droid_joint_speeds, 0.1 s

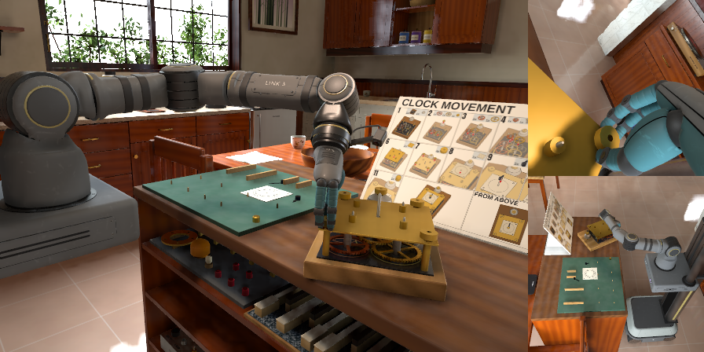R joints -3 84 -86 73 45 84 84, 368 -360 97, -3 0 -100, -88 -48 2, 15, tips 9 24 104, 21 53 106, 5 52 105. Torso joints 594. Base. Camera -99 -719 323, 65 71 -26, 74 -67 1

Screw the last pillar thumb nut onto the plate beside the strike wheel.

[0.00, 0.00, 0.00, 0.00, 0.00, 0.00, 0.00, 0.99, -0.014, -0.049, 0.013, -0.001, 0.032, 0.010, 0.003, 0.026, 0.009, 0.000, 0.000, 0.000, 0.00]
